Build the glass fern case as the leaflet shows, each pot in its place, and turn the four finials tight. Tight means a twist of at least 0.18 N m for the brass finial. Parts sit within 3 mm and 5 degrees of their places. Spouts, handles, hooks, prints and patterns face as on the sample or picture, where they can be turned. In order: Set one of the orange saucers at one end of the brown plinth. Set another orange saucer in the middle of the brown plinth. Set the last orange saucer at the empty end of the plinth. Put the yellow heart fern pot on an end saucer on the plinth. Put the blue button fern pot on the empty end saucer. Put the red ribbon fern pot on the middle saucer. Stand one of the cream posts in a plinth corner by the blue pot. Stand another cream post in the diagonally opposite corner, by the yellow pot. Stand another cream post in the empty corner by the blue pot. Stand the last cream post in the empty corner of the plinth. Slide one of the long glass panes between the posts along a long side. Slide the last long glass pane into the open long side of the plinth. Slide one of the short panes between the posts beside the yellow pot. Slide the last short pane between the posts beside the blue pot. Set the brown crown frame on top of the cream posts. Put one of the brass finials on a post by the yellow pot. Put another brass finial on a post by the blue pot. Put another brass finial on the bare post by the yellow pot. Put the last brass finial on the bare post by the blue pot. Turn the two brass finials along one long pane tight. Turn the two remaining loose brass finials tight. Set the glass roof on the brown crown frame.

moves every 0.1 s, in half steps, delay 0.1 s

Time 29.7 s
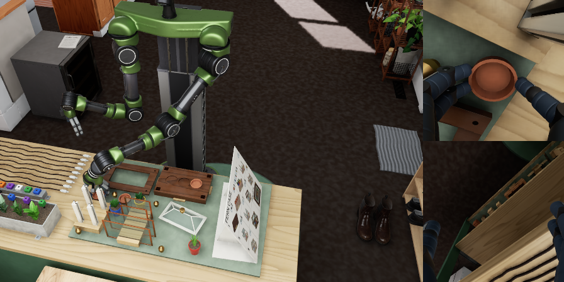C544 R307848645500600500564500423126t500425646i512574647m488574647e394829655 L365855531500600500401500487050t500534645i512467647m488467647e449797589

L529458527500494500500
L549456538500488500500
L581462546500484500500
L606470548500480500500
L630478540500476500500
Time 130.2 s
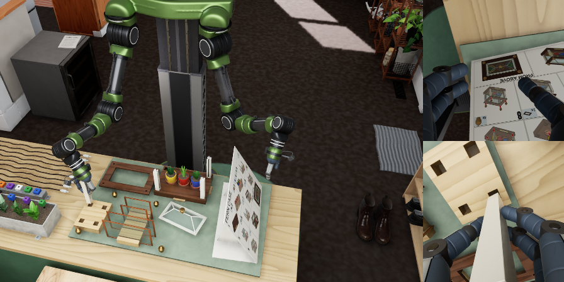C544 R362828515498600497415500552010t500486645i512516647m488509645e377790606 L569811529500600500457500410059t500539645i512462647m488462647e528798604

R523502525492470514500i500487496
R528506529491464516500
R531506532489460517500
R534508534488456519500
R532508536486454520500
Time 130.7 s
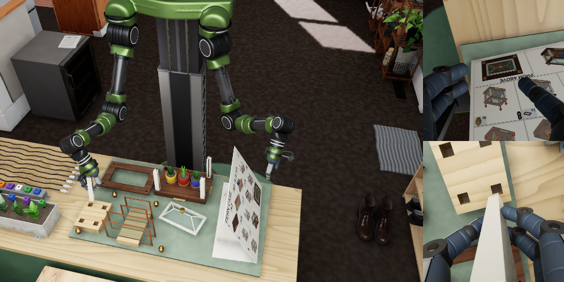C544 R367828520489599489405493531009t500486644i512516647m488509644e382794612 L569811529500600500457500410059t500539645i512462647m488462647e528798604

R534508534486454520500
R534508534488454522500
R534508534488454522500
R534510534489454520500
R534510534488454519500
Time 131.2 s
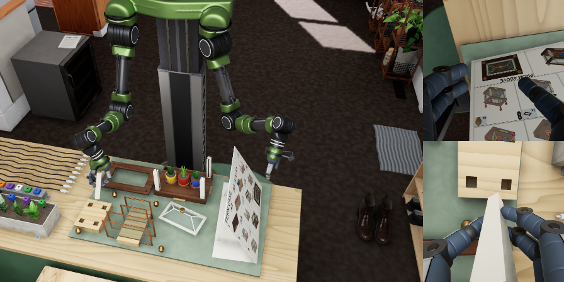C544 R373829525481595477402481504009t500486644i512516647m488509644e387798620 L569811529500600500457500410059t500539645i512462647m488462647e528798604

R534510534488454519500
R532510533488454519500
R531510534489454520500
R532510533489454520500
R532510533489452520500i500486495m500499500
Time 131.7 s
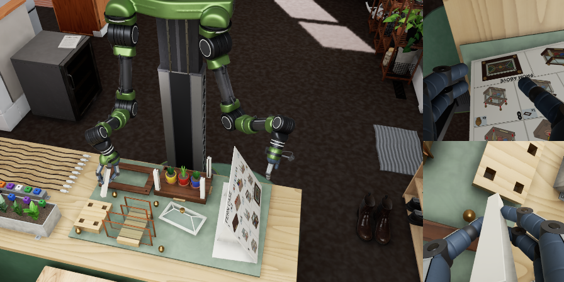C544 R380831531478590462409467475009t500486644i512516647m488509644e391802629 L569811529500600500457500410059t500539645i512462647m488462647e528798604

R531510532489452520500
R531510532489452520500
R529510530489454520500
R529510530489454520500
R529510530491452519500
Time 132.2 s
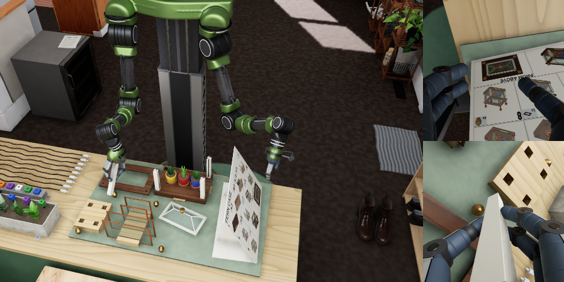C544 R387832537480583448428452450009t500486644i512516647m488509645e394805639 L569811529500600500457500410059t500539645i512462647m488462647e528798604

R529508530491452519500
R528508529492452520500
R528508529492452520500
R528506529494452519500
R528506529494452519500
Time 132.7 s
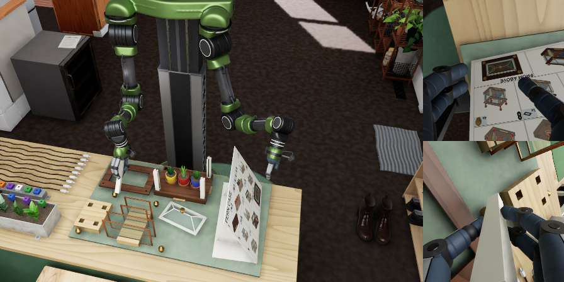C544 R393833542488577438455440434009t500486644i512516647m488509645e395806648 L569811529500600500457500410059t500539645i512462647m488462647e528798604

R526506527495452520500
R526504527495452520500
R526504527496452519500
R525502526496452519500
R526500525498452520500
